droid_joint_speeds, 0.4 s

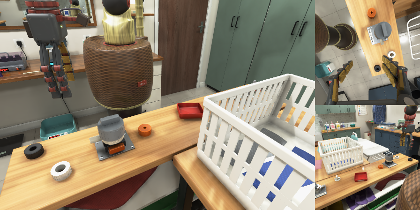R joints 52 10 30 101 -1 40 73, 344 -400 193, -2 1 -100, 84 -55 -2, 98. Torso joints 371. Camera 835 -527 391, -60 61 -52, 71 71 1

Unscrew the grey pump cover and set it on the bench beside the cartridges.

[-0.40, 0.16, -0.05, -0.20, 0.02, 0.09, 2.21, 0.26, 0.000]
